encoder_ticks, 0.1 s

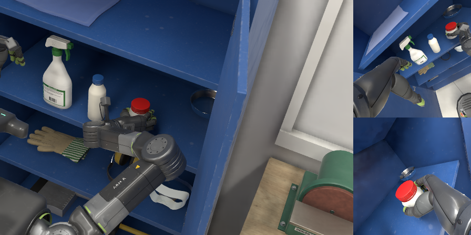R joints 120 26 -123 111 -146 89 13, 598 -145 76, 91 25 -32, 28 -96 3, 66, tips 15 12 125, 21 93 128, 4 92 126, -12 90 122, -28 91 108. L joints 135 39 -68 102 101 -114 66, 334 159 281, 0 0 -100, -100 0 0, 96, tips 15 12 123, 21 -106 124, 4 -106 125, -13 -107 122, -28 -104 102. Torso joints 334. Camera -614 -611 1174, 74 20 -64, 38 -91 15
3412,2348,648,3307,383,3055,2197,66,15,12,125,21,93,128,4,92,126,-12,90,122,-28,91,108,3578,2495,1272,3206,3200,750,2799,96,15,12,123,21,-106,124,4,-106,125,-13,-107,122,-28,-104,102,334

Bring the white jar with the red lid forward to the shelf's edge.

3409,2349,644,3348,373,3092,2219,50,14,29,123,21,90,128,5,78,124,-12,87,122,-28,91,108,3578,2495,1271,3206,3200,750,2799,96,15,12,123,21,-106,124,4,-106,125,-13,-107,122,-28,-104,102,334
